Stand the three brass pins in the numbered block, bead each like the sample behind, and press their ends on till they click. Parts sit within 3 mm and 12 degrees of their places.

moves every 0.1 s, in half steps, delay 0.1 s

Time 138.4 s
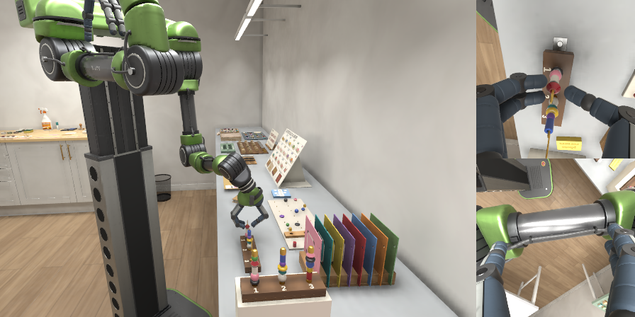C516 R415471433500600500579500438126t500425646i512574647m488574647e453496405 L508628465492600497599508507021t500519629i512481631m488480632e450579540

hold
L499474501t500501501
L500448506t500498501i500503500m500503500
L510428528500502500500t500495498i500505498m500505498
L524430554501504499500t500498500i500503500m500503500
L548454578501506496500t500492495i500506497m500506497
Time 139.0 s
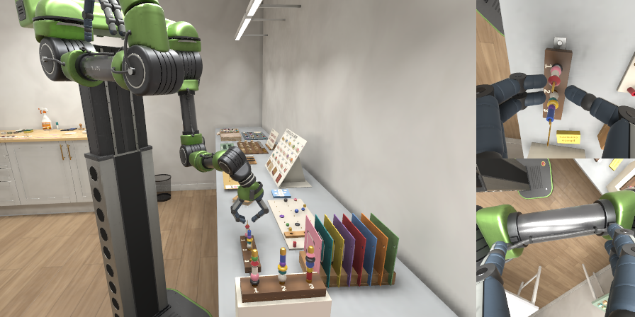C516 R415472433500600500579500438126t500425646i512574647m488574647e453496405 L509620467492600497600508506017t500517629i512483630m488483630e450579540

L572484587503506494500t500501501i500499501m500500501
L593516582503506494500
L607536567503508494500
L614550552503512494500i500499500
L615558543501514493500m500499500
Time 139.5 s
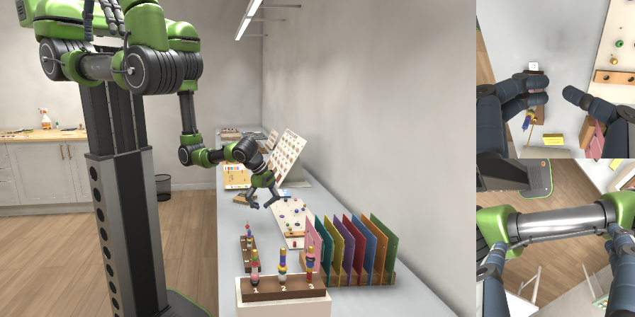C516 R415471433500600500579500438126t500425646i512574647m488574647e453496405 L523618482495600498600505502016t500517629i512484631m488484631e449580543

L612564540501516493500
L602566539501516493500
L577564534501514493500
L549556523
L523538513
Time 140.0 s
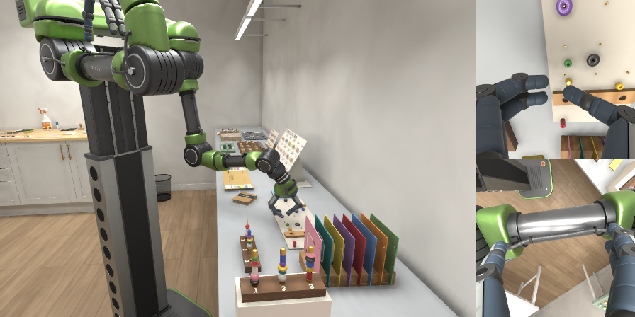C516 R416471433500600500579500438126t500425646i512574647m488574647e453496405 L547633492499600500600501490017t500518629i512484630m488484631e457579540

L507518504500502497500
hold
hold
hold
L499498501
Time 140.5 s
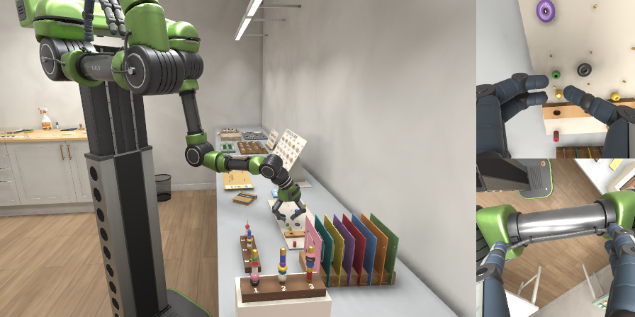C516 R415471433500600500579500438126t500425646i512574647m488574647e453496405 L549637492500600500599500489017t500518629i512484630m488484631e457579540

hold
L499506501
L499518501
L500528500
L500534500
L500530500
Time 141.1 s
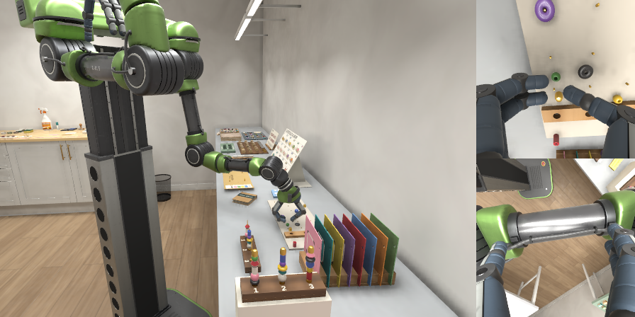C516 R416471433500600500579500438126t500425646i512574647m488574647e453496405 L549640492500600500599500489017t500518629i512484630m488484631e458579539

L499524501
L499512501
hold
hold
hold
